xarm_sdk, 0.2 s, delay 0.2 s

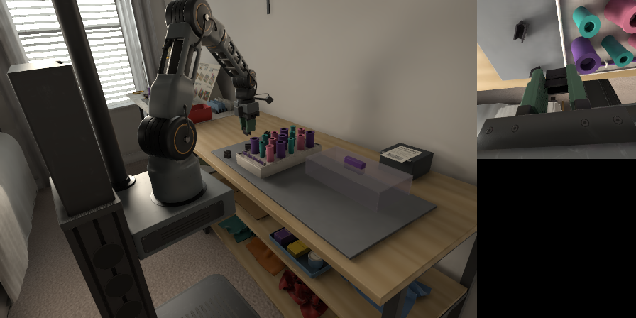R 451 178 143, 0 0 -100, -5 -100 0, 27. Base. Camera -175 -673 510, 50 75 -43, 81 -59 -8
arm.set_servo_cartesian([451.4, 178.3, 142.7, 179.9, -0.1, -2.6])
arm.set_gripper_position(248)
base.move(0.0, 0.0, 0.0)

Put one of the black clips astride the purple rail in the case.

arm.set_servo_cartesian([410.3, 140.5, 134.4, 179.7, 0.1, -3.3])
arm.set_gripper_position(195)
